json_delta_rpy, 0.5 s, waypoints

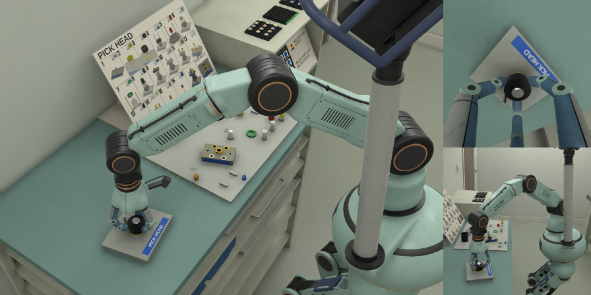R 372 504 49, 0 0 -100, -61 79 0, 40, tips 0 -28 147, 25 14 147, -24 14 146. Base. Camera -285 889 1041, 49 -52 -70, -72 -69 1

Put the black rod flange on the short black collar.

{"arm": {"position": {"x": 0.0, "y": 0.0, "z": 7.4}, "grip": 0.34, "thumb": {"thumb_x": 0.0, "thumb_y": -3.6, "thumb_z": -0.1}, "index": {"index_x": 2.9, "index_y": 1.5, "index_z": -0.1}, "middle": {"middle_x": -2.6, "middle_y": 1.6, "middle_z": -0.2}}, "base": {"forward": 0.1, "left": -0.2, "turn_left": 0.0}}
